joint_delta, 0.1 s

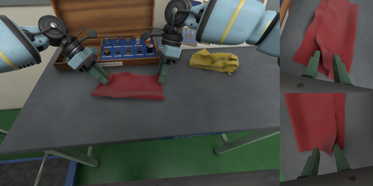R joints 132 25 -96 76 -61 91 -38, 549 -107 27, -34 20 -92, 94 0 -34, 30. L joints 124 36 -90 80 -50 76 -46, 558 107 24, -28 -61 -74, -94 1 35, 28. Torso joints 263. Base. Head -4 53. Camera 231 -5 354, 60 -4 -80, -7 -100 0

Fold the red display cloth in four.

R499499500498500501499503 L501501500501500499502517 B500500500
